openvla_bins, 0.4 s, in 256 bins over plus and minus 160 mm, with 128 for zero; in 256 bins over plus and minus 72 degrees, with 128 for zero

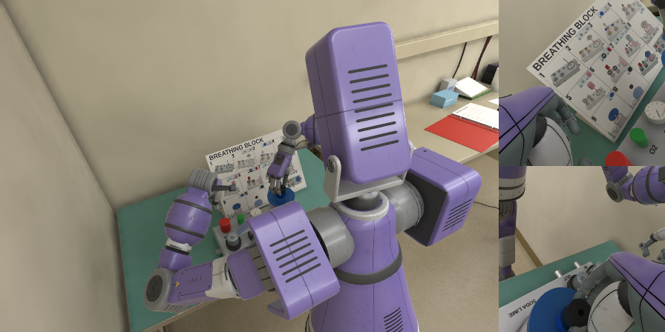R 120 84 1048, 9 79 60, -63 52 -58, 28, tips 14 27 124, 24 70 125, 6 69 125, -10 40 61. L -109 134 985, 7 79 61, 5 60 -79, 19, tips 17 -23 107, 17 -70 108, 6 -44 74, -10 -40 66. Base. Camera 910, -7 -79 -61

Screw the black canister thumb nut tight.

128 128 128 133 182 170 35 129 129 128 128 128 128 128 128 128 128 128 125 128 128 128 128 128 128 53 128 128 128 128 128 128 128 128 128 128 128 128 128 128 128
